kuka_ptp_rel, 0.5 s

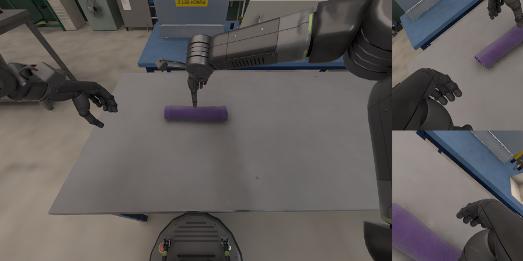R joints 124 11 -119 89 79 -59 83, 579 7 125, 0 0 -100, 100 2 0, 89, tips 15 -5 124, 21 99 125, 3 99 125, -13 99 122, -28 99 105. L joints 128 78 -103 127 89 -68 44, 417 264 179, -8 -15 -99, -98 19 5, 48, tips 15 -15 124, 21 -78 126, 4 -79 125, -12 -79 122, -28 -81 109. Torso joints 206. Base. Head 0 46. Camera 137 2 482, 60 0 -80, 0 -100 0

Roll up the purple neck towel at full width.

R: PTP_REL {A1 -8.69, A2 1.03, A3 2.58, A4 0.62, A5 -9.97, A6 -1.79, A7 3.77}
R: GRIP(89.0)
L: PTP_REL {A1 0.06, A2 0.05, A3 0.02, A4 0.04, A5 0.03, A6 -0.04, A7 -0.01}
